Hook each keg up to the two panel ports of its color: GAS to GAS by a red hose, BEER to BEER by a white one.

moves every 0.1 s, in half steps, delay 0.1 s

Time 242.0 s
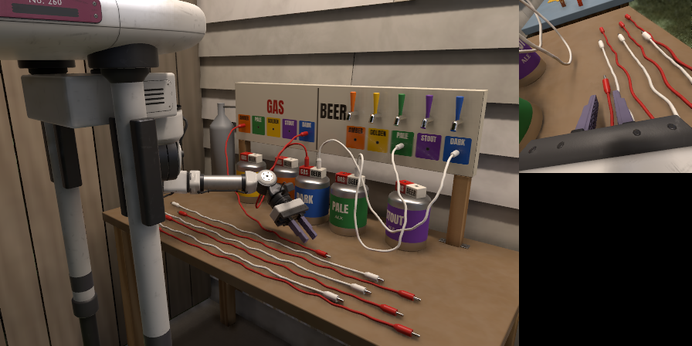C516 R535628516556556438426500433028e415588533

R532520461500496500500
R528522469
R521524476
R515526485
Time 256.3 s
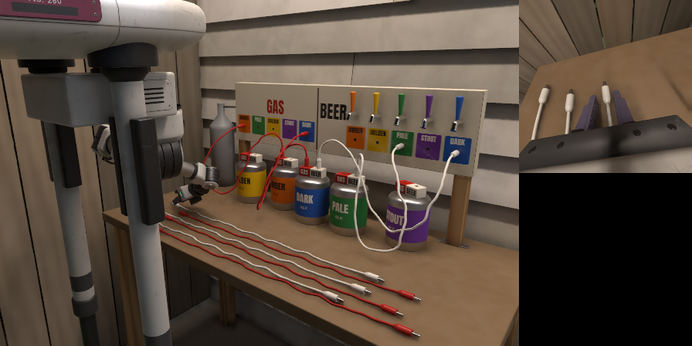C516 R418633611438556555567500574028e392558529

R483524515
R492516509
R497506504
hold
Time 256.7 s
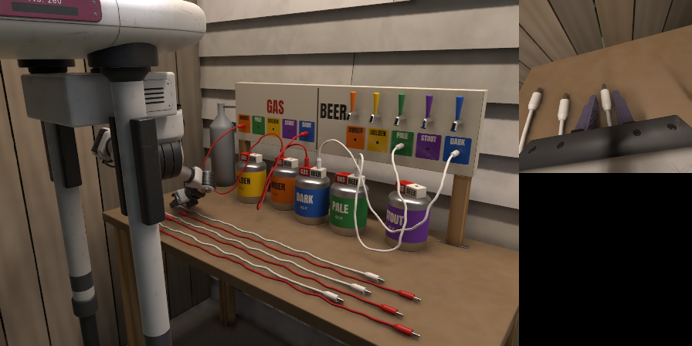C516 R415637613439556556567500574028e392560529

R500502500500500500472
hold
hold
hold
R498502500
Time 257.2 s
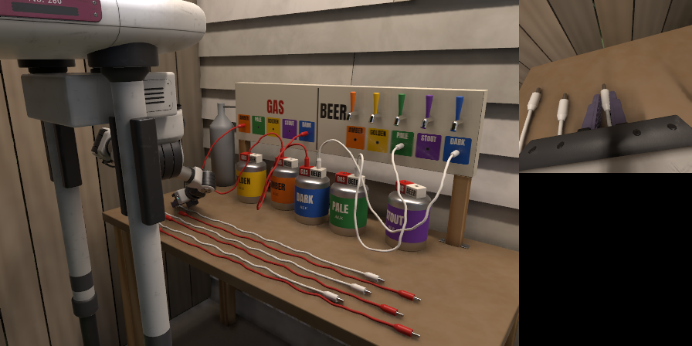C516 R415637613439556556567500574014e392560529

hold
hold
hold
R503478493498500498500
R506450481493500493500
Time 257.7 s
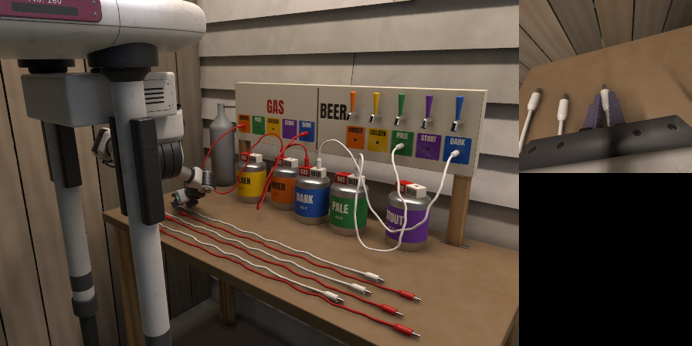C516 R415637613439556556567500574012e392560529

R497432461478498477500
R483436440463498460500
R475446430453498448500
R469458427450500442500
